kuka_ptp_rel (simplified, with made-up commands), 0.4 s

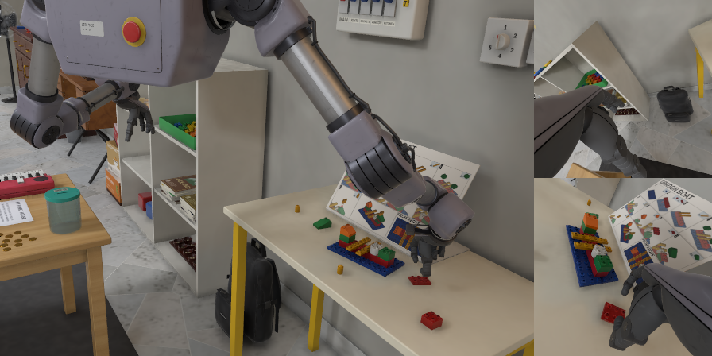R joints -9 43 73 75 -39 -48, 368 -543 38, 0 0 -100, 95 30 0, 22, tips 15 20 109, 23 72 109, 5 43 73, -11 40 65, -27 38 58. L joints 1 25 109 21 -71 9, 487 386 218, 0 0 -100, -100 0 0, 96, tips 15 12 123, 26 -105 124, 5 -106 125, -16 -106 122, -40 -102 103. Torso joints 547. Base. Camera -769 -575 647, 87 35 -34, 39 -92 5

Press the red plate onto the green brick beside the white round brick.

R: PTP_REL {A1 0.10, A2 -0.01, A3 -0.52, A4 0.67, A5 0.21, A6 -1.16}
R: GRIP(25.8)
R: SET_thumb({thumb_x 0.0, thumb_y -3.0, thumb_z 0.6})
R: SET_index({index_x 0.0, index_y 3.6, index_z 1.0})
R: SET_middle({middle_x 0.0, middle_y 0.0, middle_z 1.4})
R: SET_ring({ring_x 0.0, ring_y 0.1, ring_z 1.1})
